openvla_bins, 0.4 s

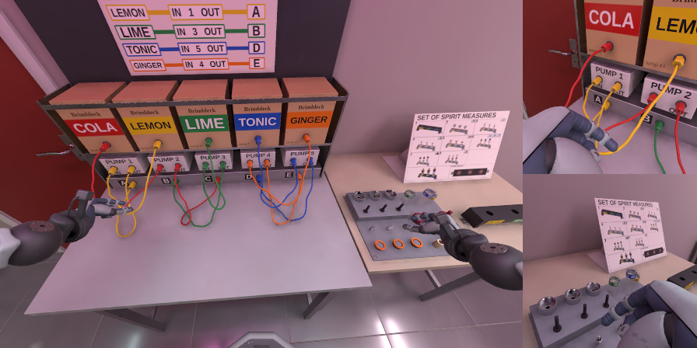R 406 131 517, -37 17 91, 82 -40 41, 17, tips 13 18 104, 13 60 106, 5 36 62, -8 34 55. L -371 88 517, 49 9 87, 82 31 -49, 17, tips 13 -19 104, 13 -60 105, 6 -37 62, -9 -33 56. Base. Head 0 45. Camera 649, 0 -71 -71

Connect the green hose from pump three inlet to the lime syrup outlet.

128 128 128 128 128 128 54 128 128 128 128 128 128 128 128 128 128 128 128 101 154 127 125 111 148 54 128 128 128 128 128 128 128 128 128 128 128 128 128 128 128 128 128
